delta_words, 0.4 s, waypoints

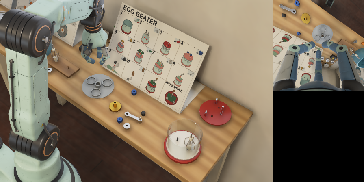R -150 972 989, 2 100 -1, -76 2 65, 22, tips 0 -19 146, 16 10 146, -16 10 146. Base. Camera 1170, 0 76 65, 100 0 0

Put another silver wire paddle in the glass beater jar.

R left 115 down 7 away 98 tipleft 1 close 1t500500500i500500500m500500500 B500500500
